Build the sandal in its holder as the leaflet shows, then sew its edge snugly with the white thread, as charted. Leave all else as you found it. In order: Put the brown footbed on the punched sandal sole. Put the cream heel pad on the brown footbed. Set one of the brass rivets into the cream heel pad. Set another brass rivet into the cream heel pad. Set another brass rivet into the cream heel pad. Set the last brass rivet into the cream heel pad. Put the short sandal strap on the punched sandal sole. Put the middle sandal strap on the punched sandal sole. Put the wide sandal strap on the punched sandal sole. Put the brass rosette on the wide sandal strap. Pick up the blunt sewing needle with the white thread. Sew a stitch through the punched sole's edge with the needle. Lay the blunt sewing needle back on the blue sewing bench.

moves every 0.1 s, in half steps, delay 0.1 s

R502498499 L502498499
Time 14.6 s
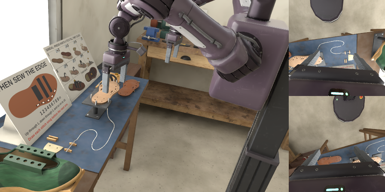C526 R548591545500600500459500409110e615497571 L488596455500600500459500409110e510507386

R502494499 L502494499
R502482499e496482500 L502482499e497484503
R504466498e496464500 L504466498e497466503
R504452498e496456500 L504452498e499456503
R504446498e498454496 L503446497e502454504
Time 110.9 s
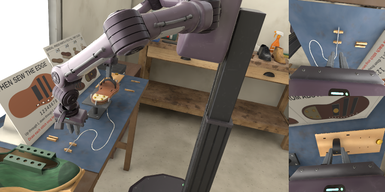C526 R467647600500600500520500598025e523529615 L454649452507594533402500520014e498533399

R505434467
R508424446
R509420430
R509424423e488464488
R509428419e480466481 Le494500507
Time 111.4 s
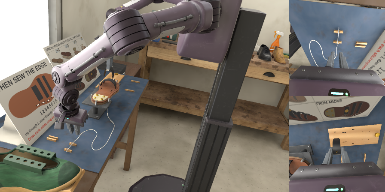C526 R468628587499600500520500598025e525521617 L454649452507594533402500520014e498533399

R510432416e479468479
R509434414
R510440412
R511442409
R512446406
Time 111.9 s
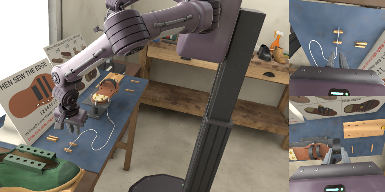C526 R470610563500600500521500598025e520512611 L454649452507594533402500520014e498533399

R510454403e462462443
R511464400e460462433
R510482398e458486429
R512506402
R509540421
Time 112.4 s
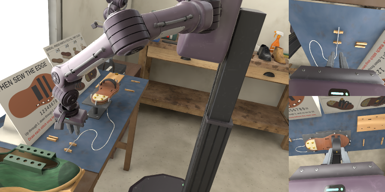C526 R472601535500600501520499598025e510505596 L454649452507594533402500520014e497533399

R508566441498500501500
R505568467
R504556489
R504532498
hold
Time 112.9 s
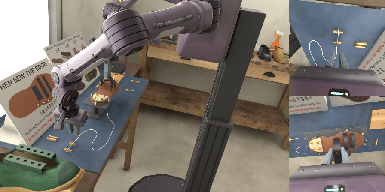C526 R473617524500600500520500598025e503515584 L454649452507594533402500520014e497533399

hold
hold
hold
hold
R502498504
R503498505
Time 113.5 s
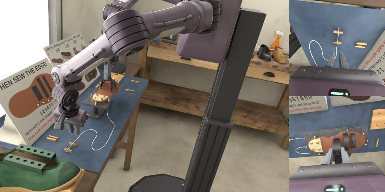C526 R473617524500600500520500598025e503515584 L454649452507594533402500520014e497533399

hold
hold
hold
R503500501
R503502501
R503504501
